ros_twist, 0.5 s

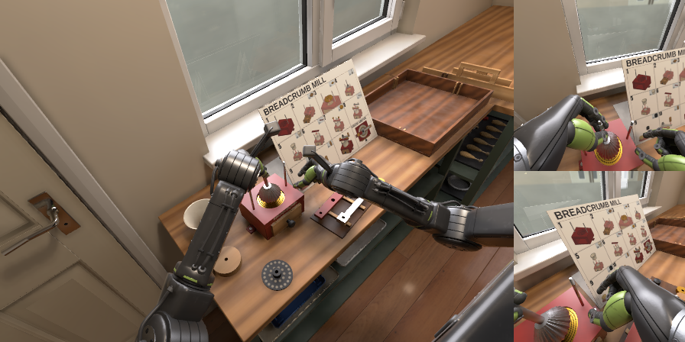R 544 -97 113, 53 40 -75, 59 -81 -1, 18, tips 15 24 124, 15 70 125, 6 43 74, -10 40 66, -21 39 60. L 566 6 190, 6 -53 -85, -99 -11 -1, 1, tips 15 -37 125, 25 -52 126, 6 -55 125, -10 -43 56, -22 -42 51. Base. Camera 109 237 682, 66 -31 -69, -54 -83 -13

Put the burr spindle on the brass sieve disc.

right_twist: {linear: {x: 0.000, y: 0.000, z: 0.000}, angular: {x: 0.00, y: 0.00, z: 0.00}}
right_gripper: {position: 0.018}
right_thumb: {thumb_x: 0.000, thumb_y: 0.000, thumb_z: 0.000}
right_index: {index_x: 0.000, index_y: 0.000, index_z: 0.000}
right_middle: {middle_x: 0.000, middle_y: 0.000, middle_z: 0.000}
right_ring: {ring_x: 0.000, ring_y: 0.000, ring_z: 0.000}
right_little: {little_x: 0.000, little_y: 0.000, little_z: 0.000}
left_twist: {linear: {x: 0.002, y: -0.017, z: -0.013}, angular: {x: 0.14, y: 0.01, z: 0.00}}
left_gripper: {position: 0.000}
left_thumb: {thumb_x: 0.000, thumb_y: 0.000, thumb_z: 0.000}
left_index: {index_x: 0.000, index_y: 0.000, index_z: 0.000}
left_middle: {middle_x: 0.000, middle_y: 0.000, middle_z: 0.000}
left_ring: {ring_x: 0.000, ring_y: 0.000, ring_z: 0.000}
left_little: {little_x: 0.000, little_y: 0.000, little_z: 0.000}
cmd_vel: {linear: {x: 0.000, y: 0.000}, angular: {z: 0.000}}
